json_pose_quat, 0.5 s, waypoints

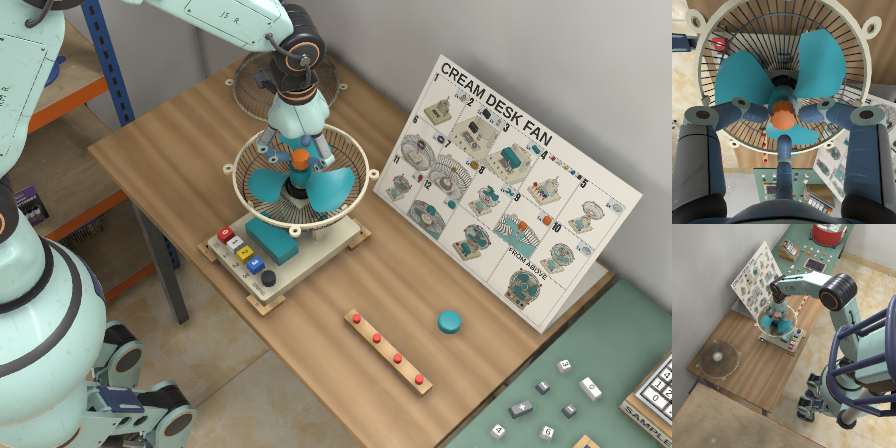R 435 -150 211, 1 0 -100, 88 -48 1, 37, tips 0 -27 132, 23 13 132, -22 13 132. Base. Camera -75 -794 1168, 39 43 -81, 74 -67 0
{"arm": {"position": [0.435, -0.150, 0.211], "rotation": [0.002, 0.860, 0.511, 0.004], "gripper": 0.037, "thumb": [0.000, -0.027, 0.132], "index": [0.023, 0.013, 0.132], "middle": [-0.022, 0.013, 0.132]}, "base": [0.000, 0.000, 0.000]}

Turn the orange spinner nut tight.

{"arm": {"position": [0.436, -0.148, 0.211], "rotation": [0.002, 0.445, 0.895, 0.002], "middle": [-0.022, 0.014, 0.132]}}
